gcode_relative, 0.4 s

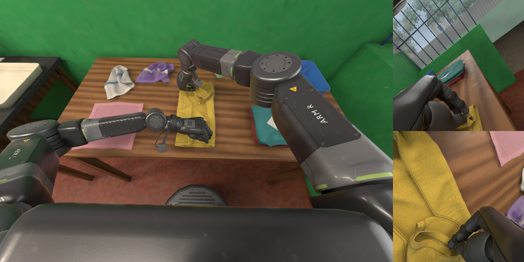R 620 32 65, 43 -44 -79, -13 83 -54, 0, tips 14 46 124, 23 44 124, 7 53 127, -10 43 56, -22 42 51. L 343 -30 44, 1 -43 -90, -4 90 -43, 0, tips 14 -39 125, 24 -49 125, 7 -51 126, -10 -43 56, -22 -41 51. Base. Camera 82 3 565, 50 1 -87, 2 -100 0

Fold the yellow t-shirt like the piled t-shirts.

T1 G91 G1 X0.0 Y1.3 Z-2.2 A-0.4 B-0.3 C0.2 S0.0
T2 G91 G1 X-0.4 Y0.6 Z-0.8
